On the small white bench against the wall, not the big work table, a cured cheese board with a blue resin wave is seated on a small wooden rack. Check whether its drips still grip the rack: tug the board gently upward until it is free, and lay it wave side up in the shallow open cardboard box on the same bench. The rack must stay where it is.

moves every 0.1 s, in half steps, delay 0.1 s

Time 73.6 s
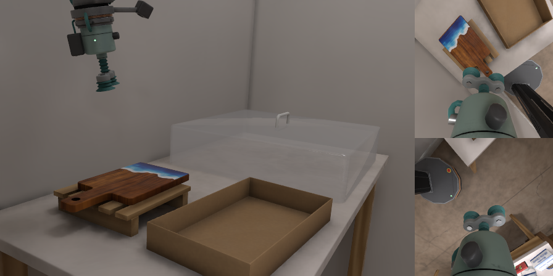C512 R543498309503599514584490553040e496436241 L456515419517598511506510401040e452425348

hold
L502514510506500500500
L503536525513498499500
L507556538519498499500
L508572548525498499500
R500500500 L507582551523498497500
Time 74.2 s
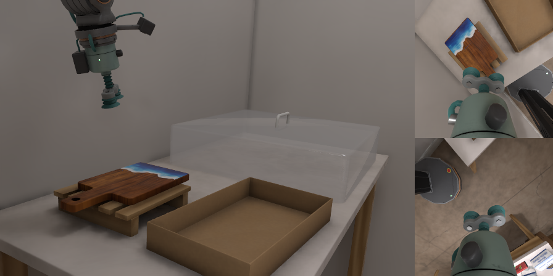C512 R543498309503599514584490553040e496436241 L457524426518596521507520402040e456427353

L507584551516500498500
L508584548512500497500e537552582
L508584546505500496500e531556584
L507578538
L505566530501500497500
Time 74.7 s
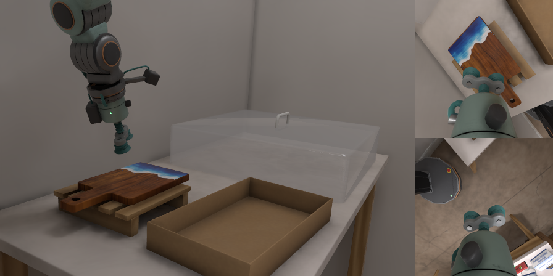C512 R543498309503599514584490553040e496436241 L459545438520593531508530405040e466440374

L503542518
L500516506
hold
hold
L500502500498500501460
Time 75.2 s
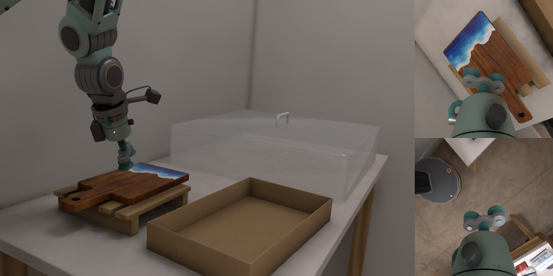C512 R543498309503599514584490553040e496436241 L460555442521592532509531405040e468447383

L506520504491502504500
L512540508484502504500
L513548510483502505500
L508548510485502506500
L504536505493500503500
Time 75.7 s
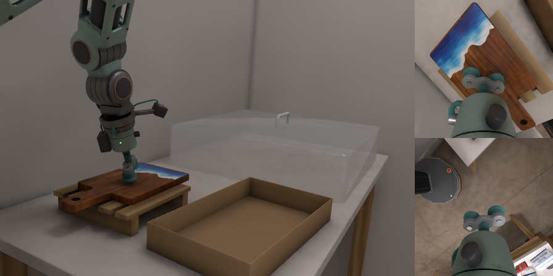C512 R543498309503599514584490553040e496436241 L462563444518596521506520402000e469452388

L503524501
L502512499
L498506501
hold
hold
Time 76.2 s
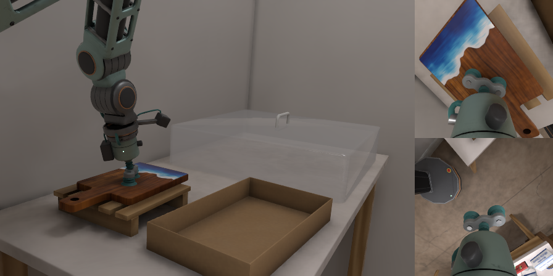C512 R543498309503599514584490553040e496436241 L463567444517597519506518402000e469456392

L498500501
L500496500
L501490502
L501484502
L500480500e500490489
L499480498e500490489
